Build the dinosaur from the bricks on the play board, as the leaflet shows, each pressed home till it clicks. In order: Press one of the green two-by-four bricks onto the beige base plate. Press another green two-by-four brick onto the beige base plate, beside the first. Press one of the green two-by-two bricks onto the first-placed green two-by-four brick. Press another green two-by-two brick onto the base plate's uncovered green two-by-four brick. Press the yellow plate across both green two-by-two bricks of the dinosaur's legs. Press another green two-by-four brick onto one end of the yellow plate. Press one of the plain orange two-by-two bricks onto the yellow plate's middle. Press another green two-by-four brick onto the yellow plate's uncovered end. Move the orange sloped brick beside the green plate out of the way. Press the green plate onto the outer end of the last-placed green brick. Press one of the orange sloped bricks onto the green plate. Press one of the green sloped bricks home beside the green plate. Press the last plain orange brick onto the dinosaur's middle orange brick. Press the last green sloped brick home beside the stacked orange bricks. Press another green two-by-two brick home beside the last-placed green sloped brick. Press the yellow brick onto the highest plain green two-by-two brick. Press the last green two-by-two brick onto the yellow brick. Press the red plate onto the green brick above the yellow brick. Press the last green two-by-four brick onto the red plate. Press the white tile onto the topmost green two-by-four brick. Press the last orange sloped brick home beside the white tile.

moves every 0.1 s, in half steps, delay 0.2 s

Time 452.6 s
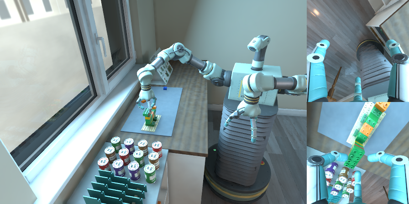C531 R484661505500600501596501474050t500467634i528517634m471517635e536583550 L603645427501600500411500545142t500582647i571459647m429459647e673594432

R498496506i496497500m504497500
R498498506i496498500m504497500
R498498506t500506500i496498500m504498500
R498498506i496498500m504498500
R498496506i496498500m504498500
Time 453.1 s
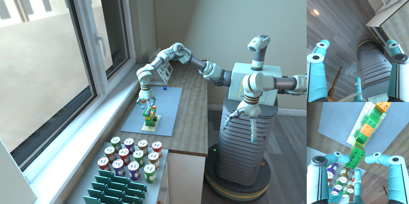C531 R484661505500600501596500473037t500472633i522513633m478513632e536583550 L603645427501600500411500545142t500582647i571459647m429459647e673594432

R498496506t500503500i496498500m504498500
R498496506t500503500i496498500m504498500
Rt500504500i496497500m504498500
R498498506t500504500i496497500m504498500
Rt500504500i496497500m504497500
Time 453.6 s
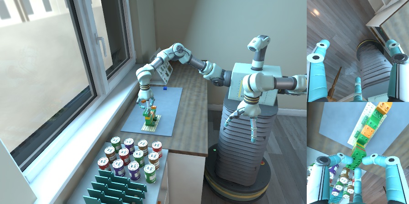C531 R483661506500600501596500474024t500479633i516510633m483510632e536584550 L603645427501600500411500545142t500582647i571459647m429459647e673594432

R499496504t500504500i495498500m504497500
R500496503t500505500i495498500m504497500
R502500504t500505500i495498500m504498500
R503506503t500505500i495497500m505498500
R503510503t500505500i495497500m505498500
